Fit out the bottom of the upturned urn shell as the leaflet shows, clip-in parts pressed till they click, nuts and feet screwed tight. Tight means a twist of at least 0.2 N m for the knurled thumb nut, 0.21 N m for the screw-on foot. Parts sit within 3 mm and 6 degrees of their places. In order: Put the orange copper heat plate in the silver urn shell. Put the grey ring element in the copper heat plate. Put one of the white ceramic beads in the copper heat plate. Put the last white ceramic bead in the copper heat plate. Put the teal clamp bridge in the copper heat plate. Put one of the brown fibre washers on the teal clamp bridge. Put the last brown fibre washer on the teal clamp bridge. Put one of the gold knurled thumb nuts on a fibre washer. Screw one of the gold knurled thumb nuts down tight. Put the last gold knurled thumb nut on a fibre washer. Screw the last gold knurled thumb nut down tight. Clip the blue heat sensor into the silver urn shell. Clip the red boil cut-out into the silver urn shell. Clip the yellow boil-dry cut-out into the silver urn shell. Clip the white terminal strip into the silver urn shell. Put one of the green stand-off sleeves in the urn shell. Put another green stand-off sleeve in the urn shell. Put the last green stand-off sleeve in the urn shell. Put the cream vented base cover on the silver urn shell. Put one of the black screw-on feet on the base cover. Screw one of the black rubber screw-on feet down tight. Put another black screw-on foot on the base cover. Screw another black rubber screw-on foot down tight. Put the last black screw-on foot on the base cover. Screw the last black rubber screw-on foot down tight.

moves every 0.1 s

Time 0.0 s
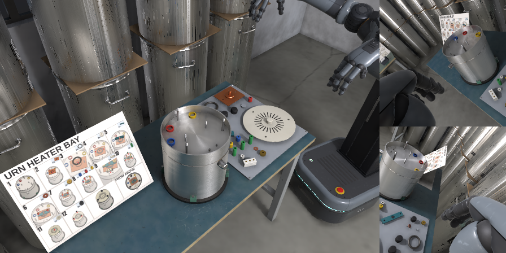C545 R579642542500600499409500458096t517487622i529606624m506607625r482607621e631646619 L622647443501600500591500542096t517513622i529394623m506393625r482393621e701657412

hold
B501500502
B502500508
B504500517
B506500526
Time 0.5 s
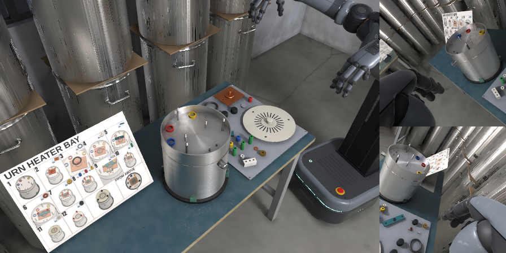C545 R578642537500600499411499455096t517487622i529606624m506607625r482607621e628646617 L624647440501600500590500544096t517513622i529394623m506393625r482393621e703657411

R500500498 B508500534
R500500497 L501501498 B510500541
L501500499 B511501548
B513501554
L501500499 B515501559
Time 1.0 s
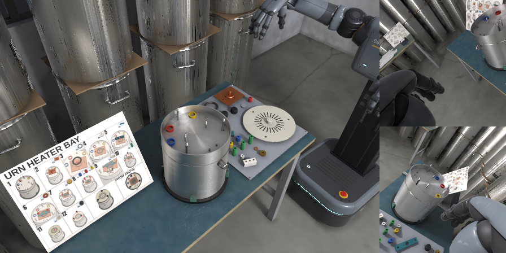C545 R575642507500600499420500440096t517487622i529606624m506607625r482607621e611646596 L638647419501600500580500560096t517513622i529394623m506393625r482393621e719657405

B516501564
B517501569
R501500499 B518501573
B519501576
B519502579
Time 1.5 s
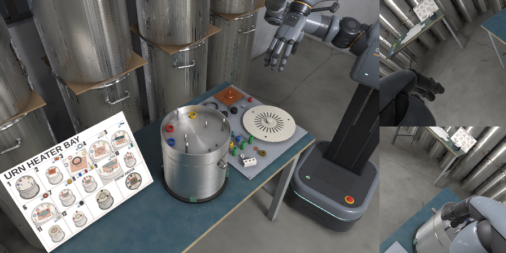C545 R580642460500600499439500420096t517487622i529606624m506607625r482607621e591646556 L665647393501600500561499579096t517513622i529394623m506393625r482393621e746657401

L501500499 B520502581
R501499500 B520502582
B520502580
L501499501 B520502580
B519502578
